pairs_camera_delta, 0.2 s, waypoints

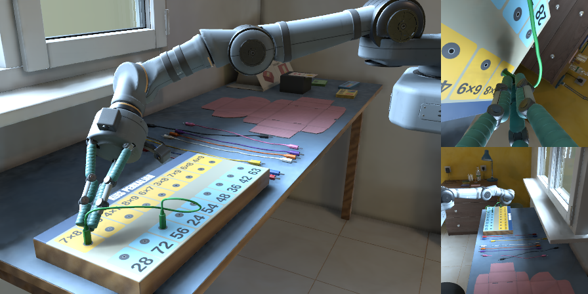R -215 121 692, -15 84 -52, 85 -16 -50, 7. Camera 430, 0 -94 -35

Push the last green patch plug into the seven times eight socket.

position x=+0 y=-1 z=+0 rotation rx=+1.2 ry=+0.1 rz=-0.2 grip=+17
